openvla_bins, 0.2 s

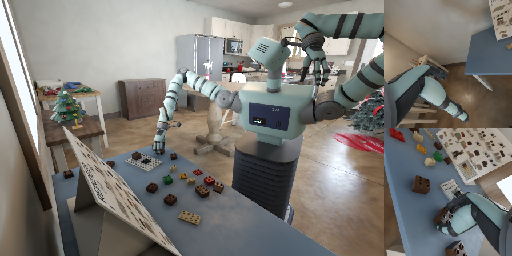R -164 122 948, 0 94 35, -38 32 -87, 26, tips 13 20 104, 19 59 105, 5 58 105. L 392 -156 600, 0 94 34, 2 -34 94, 81, tips 13 10 103, 18 -89 104, 3 -90 105. Base. Camera 1194, 0 -94 -34

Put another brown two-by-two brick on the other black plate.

127 120 123 128 128 128 34 128 128 128 128 128 128 128 128 128 128 128 128 128 128 128 255 128 128 128 128 128 128 128 128 128 128 128 128
